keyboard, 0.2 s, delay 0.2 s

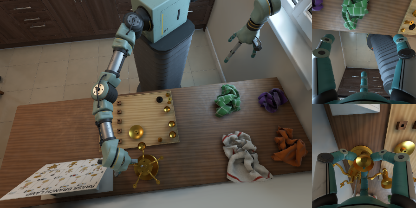R -180 844 28, -1 100 -5, 44 5 90, 35, tips 0 -27 132, 21 13 132, -21 13 132. L 401 614 552, 0 100 0, -75 0 -66, 142, tips 0 82 147, 71 -41 147, -71 -41 147. Base. Camera 1010, -2 92 39, 100 2 0

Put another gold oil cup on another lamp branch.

R> f1 w1 x15
